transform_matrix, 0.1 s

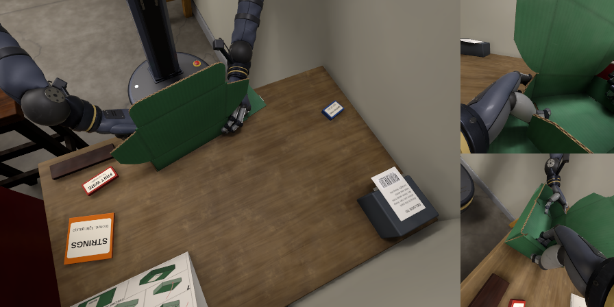R 607 -257 46, 24 1 -97, -4 100 0, 8, tips 15 39 124, 23 61 125, 6 62 124, -9 40 65, -21 39 58. L 641 -34 19, 28 -79 -55, -94 -12 -32, 53, tips 23 -15 124, 24 -84 125, 6 -81 125, -10 -41 64, -21 -39 58. Base. Camera 957 -207 631, -32 23 -92, 48 87 5
right matrix: -0.969 -0.035 0.244 0.607 -0.034 0.999 0.010 -0.257 -0.244 0.002 -0.970 0.046; gripper: 0.008; thumb: 0.015 0.039 0.124; index: 0.023 0.061 0.125; middle: 0.006 0.062 0.124; ring: -0.009 0.040 0.065; little: -0.021 0.039 0.058
left matrix: -0.185 -0.941 0.284 0.641 -0.604 -0.119 -0.788 -0.034 0.775 -0.317 -0.547 0.019; gripper: 0.053; thumb: 0.023 -0.015 0.124; index: 0.024 -0.084 0.125; middle: 0.006 -0.081 0.125; ring: -0.010 -0.041 0.064; little: -0.021 -0.039 0.058
base: 0.000 0.000 0.000

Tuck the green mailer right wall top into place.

right matrix: -0.970 -0.035 0.242 0.608 -0.033 0.999 0.012 -0.257 -0.242 0.003 -0.970 0.046; gripper: 0.000; thumb: 0.020 0.072 0.105; index: 0.021 0.045 0.118; middle: 0.006 0.048 0.117; ring: -0.009 0.040 0.062; little: -0.020 0.039 0.056
left matrix: -0.187 -0.941 0.283 0.639 -0.612 -0.114 -0.783 -0.034 0.768 -0.320 -0.554 0.014; gripper: 0.056; thumb: 0.015 -0.011 0.124; index: 0.024 -0.082 0.125; middle: 0.005 -0.081 0.125; ring: -0.010 -0.041 0.065; little: -0.021 -0.040 0.058
